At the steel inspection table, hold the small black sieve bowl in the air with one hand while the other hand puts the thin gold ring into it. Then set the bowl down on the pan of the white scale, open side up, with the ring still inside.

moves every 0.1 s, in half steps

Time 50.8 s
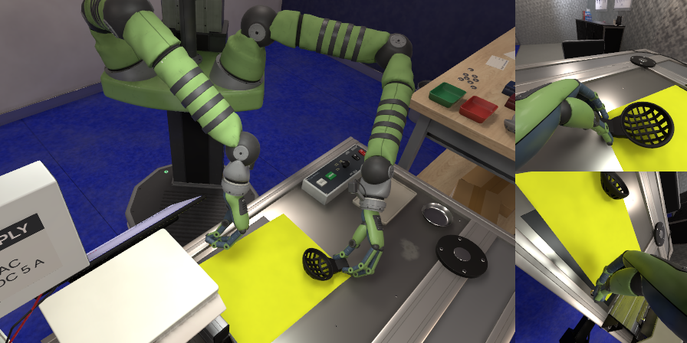C543 R485694392438579497561546436000t515542645i522549642m506547644e436584452 L571705384451583473452500588029t515482647i523440644m506436645e606617505

Ri499495498
Rt500505499i500499499m500496498 L497496501
R497494501500496500500t500503500i500499500 L497492501
R499490502500494500500 L496486501500502500500
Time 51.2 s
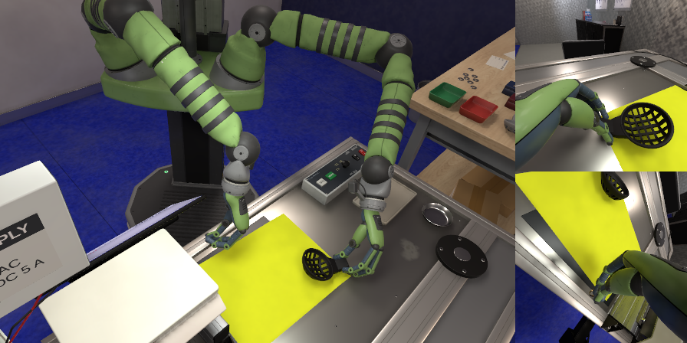C543 R485694392438579496562546436000t515540645i523551643m506547644e436584452 L571705383451583474452500588029t515482647i523440644m506436645e606616505

R499482504500488500500t501506499i500497499 L491474501500506500500
R501474504500484500500t501508499i499496498m500496498 L487464502500510500500
R503464505500476500500t501510499i499495498m500495498 L478458503500512500500
R508456503501470498500t501511499 L470456503500512500500
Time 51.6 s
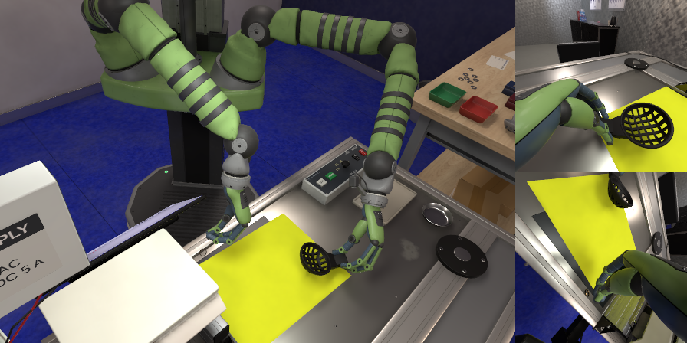C543 R486689392439578489569546443000t515541645i523550643m506546644e434580452 L568699384449583476458500591029t515482647i523440644m506436645e605608502

R511452504501464498500t501512498i499494497m500494497 L459460503500512500500
R516450503500462500500t500504499i499498499m500496498 L451464503500514500500
R521450501500460500500t500501500i499500500m500498499 L448474504500514500500
R526452498500460500500t501501499i500501500 L444476503500514500500
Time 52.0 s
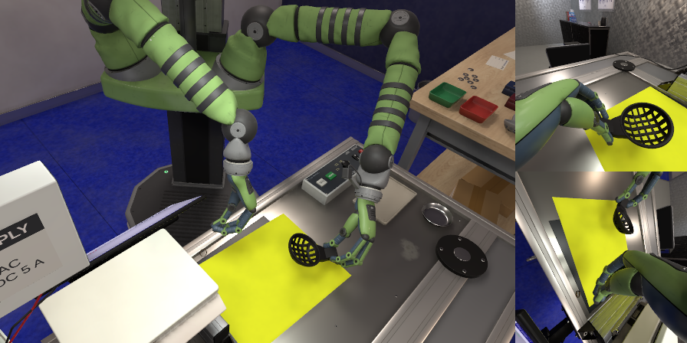C543 R489681391444579475580545461000t515540645i522551643m506546644e430574453 L560693384447583481465500594029t515482647i523440644m506436645e602598498

R530458497500460500500 L442484504500514500500e480468470
R536462499500460500500t501502500 L440484503500514500500e479470468
R539468496500460500500i500499500 L439490505500514500500e480476470
R542472495500460500500i500498500 L440490503500514500500e482478473
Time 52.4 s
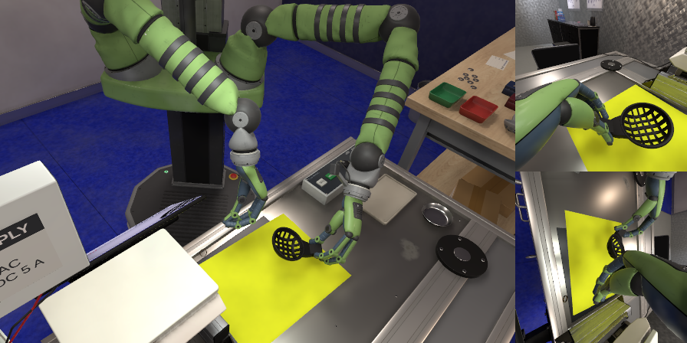C543 R496675390451579462587546482000t516540645i523552643m506546644e427573453 L550691384446583485473500596029t515482647i523440644m506436645e599593494

R544478494500460500500 L446494505500514500500e482482473
R549480493500460500500 L453494503500512500500e485486476
R549486493501460498500t500502499 L463496504e489494482
R547490492501460498500 L472498503500506500500e492496487
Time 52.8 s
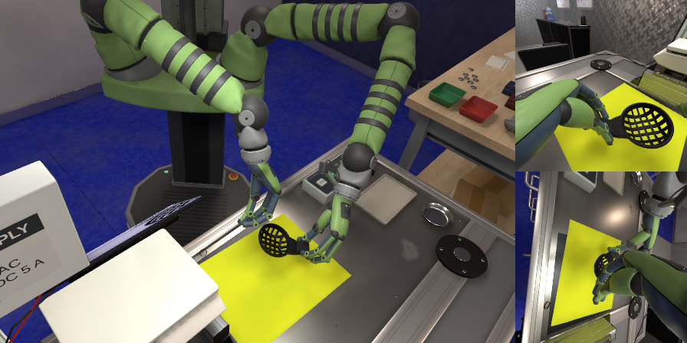C543 R506672387462579451589545504000t516540645i523551644m506546644e427577451 L543691385445583489479500598029t515482647i523440644m506436645e596591490

R547492492500460500500 Le495500490
R549496493500460500500 L491498503e496494494
R547496492498462499500 Le499498497
R542500493498464499500 Le499500497
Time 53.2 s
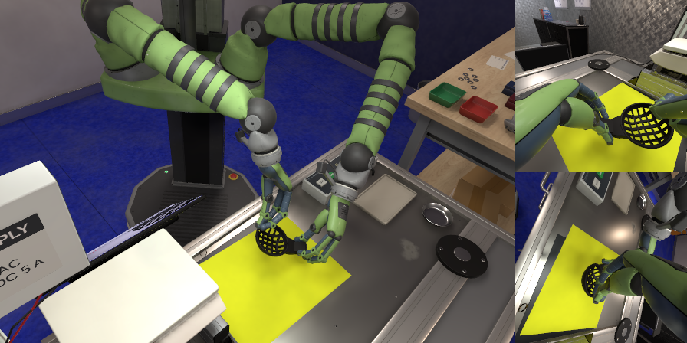C543 R515671385475579444585545525000t516540645i523551644m506546644e428584448 L542691385445583490481500598029t515482647i523440644m506436645e595590489

R535498495500470500500 Le500500500
R527500494500476500500 Le499502497
R518498496500484500500 Le500500500
R513498500501488498500 Le499502497
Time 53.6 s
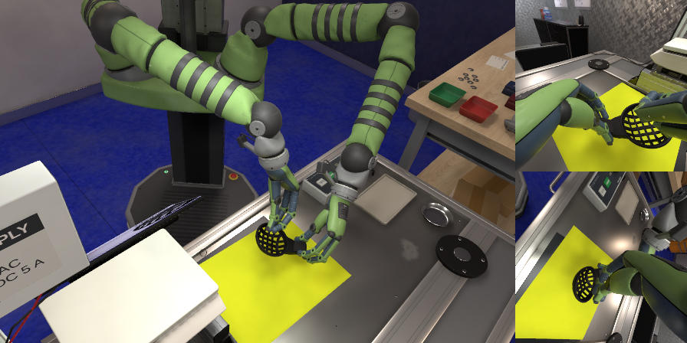C543 R521671384483579441581546537000t516540645i523551644m506546644e430589447 L542691385445583490481499598029t515482647i523440644m506436645e595590489

R506498502 Le501504498
Le499502497
R497498501498500499500 Le499500497
Le499500497
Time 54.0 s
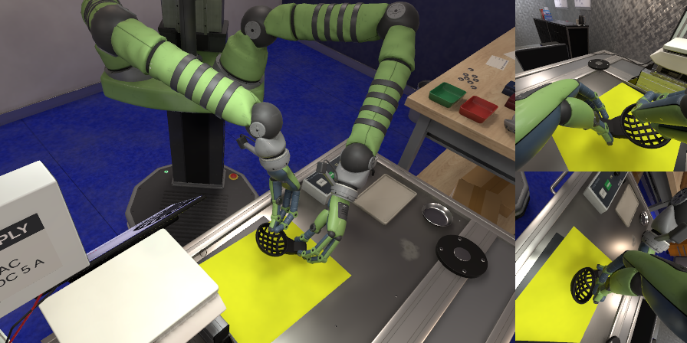C543 R521672384485579440580545539000t516540645i523551644m506546644e430590447 L542691385445583490481499598029t515482647i523440644m506436645e595590489

Le501502498
Le501502498
Le499502497
Rt500500499 Le499500497
